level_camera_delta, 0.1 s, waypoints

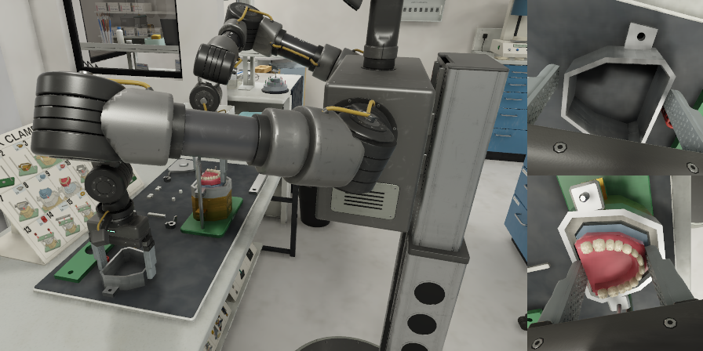R -135 431 905, 0 100 -1, 97 0 -23, 57. L -285 524 647, 0 100 0, -97 0 23, 102. Base. Camera 1386, 0 43 90, 100 0 0

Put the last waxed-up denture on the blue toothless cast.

R500501500500500500513 L500500500500501500460 B500500499
